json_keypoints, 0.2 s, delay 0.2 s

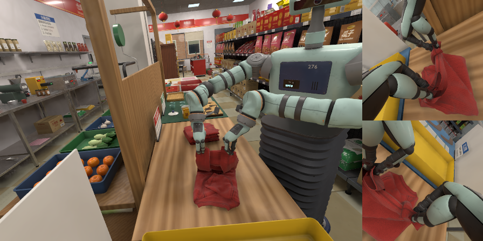R 571 -126 968, -10 -9 -99, 71 69 -14, 1, tips 12 28 106, 17 41 105, 4 42 105. L 495 -45 968, -10 -9 -99, -99 14 9, 0, tips 13 -32 106, 19 -44 106, 7 -42 106. Base. Camera 941 312 1333, -51 -77 -37, -81 58 -10
{"right": {"points": [583.0, -115.2, 1087.2, 563.2, -133.4, 969.8, 578.3, -118.8, 966.9], "thumb": [12.1, 27.7, 105.6], "index": [17.2, 41.0, 105.1], "middle": [3.6, 42.0, 105.3]}, "left": {"points": [507.3, -34.8, 1087.1, 485.5, -43.8, 969.0, 505.3, -46.6, 967.3], "thumb": [13.0, -32.1, 106.3], "index": [18.7, -43.7, 106.0], "middle": [6.9, -41.7, 106.1]}, "base": [0.0, 0.0, 0.000]}

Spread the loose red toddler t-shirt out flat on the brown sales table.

{"right": {"points": [603.7, -98.8, 1066.1, 582.6, -118.9, 949.2, 597.0, -104.9, 946.0], "thumb": [14.8, 53.1, 95.5], "index": [16.0, 26.0, 98.4], "middle": [4.0, 35.5, 102.0]}, "left": {"points": [527.3, -16.4, 1065.4, 503.3, -28.0, 948.0, 523.0, -30.8, 946.0], "thumb": [15.5, -60.4, 95.2], "index": [15.6, -25.8, 97.9], "middle": [4.4, -32.9, 101.5]}}
